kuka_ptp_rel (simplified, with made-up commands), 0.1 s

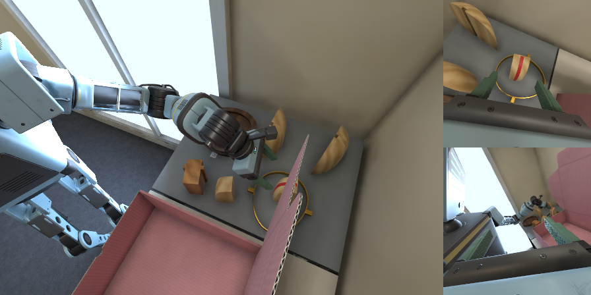R joints 74 32 -21 106 -50 75 -21, 395 -97 1323, -25 97 -7, 95 23 -21, 110. L joints 25 52 17 99 -149 86 32, 469 643 1003, 48 40 -78, 64 -77 0, 79. Torso joints 485. Base. Camera 629 412 1596, -44 25 -86, 58 81 -6

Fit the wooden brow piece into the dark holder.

R: PTP_REL {A1 0.01, A2 -0.02, A3 -0.01, A4 -0.06, A5 -0.01, A6 0.02, A7 -0.02}
L: PTP_REL {A1 0.45, A2 -0.20, A3 -0.69, A4 -0.92, A5 -0.31, A6 -0.76, A7 -0.11}
